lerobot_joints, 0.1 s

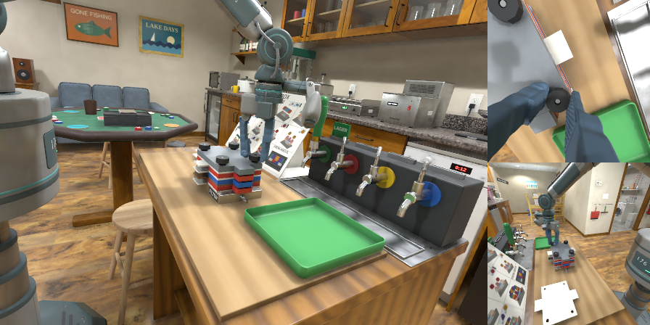R joints 30 55 76 0 49 106, 609 -339 120, 1 0 -100, 69 -72 1, 29. Torso joints 258. Camera 228 -828 295, 53 79 -30, 84 -53 10
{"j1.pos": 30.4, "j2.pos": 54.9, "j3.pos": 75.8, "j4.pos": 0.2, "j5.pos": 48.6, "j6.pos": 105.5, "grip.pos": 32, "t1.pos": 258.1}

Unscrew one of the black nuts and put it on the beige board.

{"j1.pos": 30.4, "j2.pos": 55.0, "j3.pos": 75.6, "j4.pos": 0.2, "j5.pos": 49.0, "j6.pos": 104.5, "grip.pos": 2, "t1.pos": 258.1}
